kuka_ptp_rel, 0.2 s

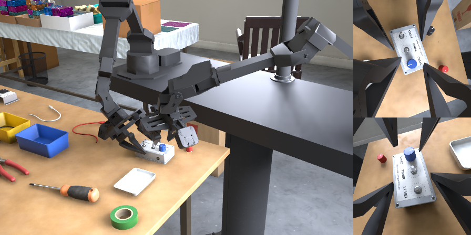R joints 31 42 99 67 49 55, 391 -104 31, -20 69 -69, 96 27 -2, 66. L joints 51 54 54 25 60 112, 387 -47 67, -15 -41 -90, -95 31 2, 40. Camera 1050 620 586, -66 -61 -43, -67 74 -2

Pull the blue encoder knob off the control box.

R: PTP_REL {A1 0.30, A2 0.95, A3 -0.32, A4 0.65, A5 -0.35, A6 -0.57}
L: PTP_REL {A1 0.19, A2 0.55, A3 -0.22, A4 -0.02, A5 -0.38, A6 0.04}
